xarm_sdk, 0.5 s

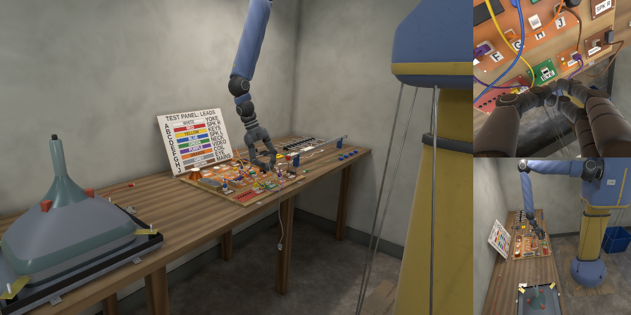R 101 -671 827, -21 34 -92, -90 30 32, 0, tips 0 -11 175, 15 17 179, -15 -1 173. Base. Camera 960 195 1232, -59 -75 -29, -78 62 0
arm.set_servo_cartesian([101.2, -671.3, 827.2, 160.8, 14.0, -113.1])
arm.set_gripper_position(0)
arm.move_thumb(0.0, -11.1, 175.1)
arm.move_index(15.2, 17.0, 179.0)
arm.move_middle(-15.2, -1.4, 173.1)
base.move(0.0, 0.0, 0.0)

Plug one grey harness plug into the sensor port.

arm.set_servo_cartesian([101.4, -674.8, 801.8, 161.4, 13.9, -114.4])
arm.move_thumb(0.0, 13.2, 161.6)
arm.move_index(15.2, -8.6, 167.7)
arm.move_middle(-15.2, -9.7, 168.4)
base.move(-0.1, 0.0, 0.0)
